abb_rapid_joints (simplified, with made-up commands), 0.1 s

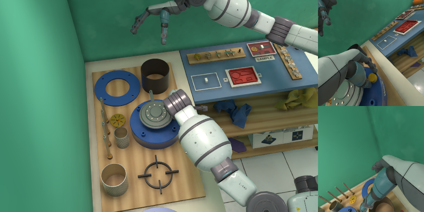R joints 58 58 -2 87 71 -60 49, 829 -567 1108, 42 64 -65, 84 -54 1, 119, tips 21 -14 152, 30 130 154, 6 130 155. L joints 95 1 -71 69 80 -65 -30, 727 -308 899, 0 0 -100, 0 100 0, 6, tips 2 -39 154, 44 -74 155, 9 -56 87. Torso joints 441. Base. Camera 852 490 2049, -3 -59 -81, -100 7 -1
T_ROB_R: MoveAbsJ [58.2,57.8,-1.9,87.3,70.6,-60.5,48.8], v10, fine, tool0;
T_ROB_R: g_MoveTo 119.0;
T_ROB_R: Set_thumb [21.3,-13.6,151.9];
T_ROB_R: Set_index [29.9,129.6,153.6];
T_ROB_R: Set_middle [5.8,130.3,154.5];
T_ROB_L: MoveAbsJ [95.0,0.9,-71.3,69.4,80.4,-65.2,-30.1], v10, fine, tool0;
T_ROB_L: g_MoveTo 6.1;
T_ROB_L: Set_thumb [2.5,-38.5,153.8];
T_ROB_L: Set_index [43.6,-74.4,155.2];
T_ROB_L: Set_middle [8.6,-55.7,86.7];
Set_torso [441.0];
Set_base [0.0,0.0,0.0];

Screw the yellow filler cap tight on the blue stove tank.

T_ROB_R: Set_thumb [21.2,-13.5,151.9];
T_ROB_R: Set_middle [5.7,130.2,154.5];
T_ROB_L: MoveAbsJ [95.0,0.8,-71.2,69.1,80.6,-65.3,-30.4], v20, fine, tool0;
T_ROB_L: g_MoveTo 18.9;
T_ROB_L: Set_thumb [15.5,-28.5,153.8];
T_ROB_L: Set_index [28.6,-84.4,155.2];
T_ROB_L: Set_middle [8.6,-55.7,86.0];
Set_base [-0.1,0.0,0.0];
